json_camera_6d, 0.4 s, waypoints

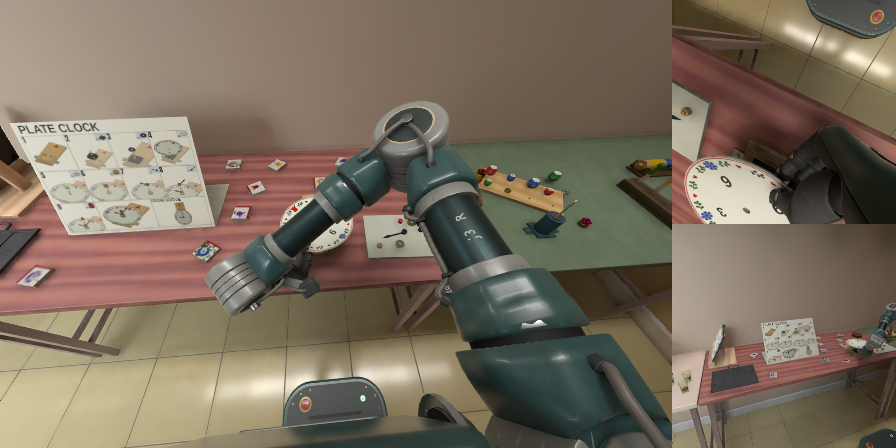R -69 55 542, 26 -60 75, 11 79 60, 0, tips 16 39 124, 21 53 126, 2 50 124, -13 47 121, -28 49 109. Base. Head -5 52. Camera 542, 0 -62 -79
{"arm": {"position": [-0.069, 0.055, 0.542], "rotation": [0.960, 0.075, -0.268, 0.106, 0.793, 0.599], "gripper": 0.000, "thumb": [0.016, 0.039, 0.124], "index": [0.021, 0.053, 0.126], "middle": [0.002, 0.050, 0.124], "ring": [-0.013, 0.047, 0.121], "little": [-0.028, 0.049, 0.109]}, "base": [0.000, 0.000, 0.000], "head": [-0.082, 0.902]}

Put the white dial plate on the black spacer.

{"arm": {"position": [-0.070, 0.059, 0.547], "rotation": [0.959, 0.080, -0.271, 0.114, 0.767, 0.631], "gripper": 0.000, "thumb": [0.017, 0.081, 0.098], "index": [0.018, 0.023, 0.109], "middle": [0.004, 0.040, 0.119], "ring": [-0.012, 0.045, 0.120], "little": [-0.028, 0.049, 0.109]}, "base": [0.000, 0.000, 0.000], "head": [-0.082, 0.902]}
